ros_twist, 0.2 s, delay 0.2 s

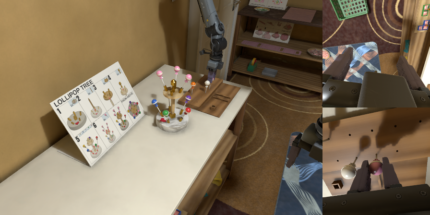R 1 -419 93, 3 -7 -100, -96 -27 -1, 27. L 534 285 308, 0 0 -100, 0 -100 0, 94. Base. Camera 1113 354 814, -56 -60 -57, -73 68 1

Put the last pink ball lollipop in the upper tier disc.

right_twist: {linear: {x: -0.004, y: 0.011, z: 0.173}, angular: {x: 0.00, y: 0.00, z: 0.00}}
right_gripper: {position: 0.000}
left_twist: {linear: {x: 0.000, y: 0.000, z: 0.000}, angular: {x: 0.00, y: 0.00, z: 0.00}}
left_gripper: {position: 0.094}
cmd_vel: {linear: {x: 0.000, y: 0.000}, angular: {z: 0.00}}
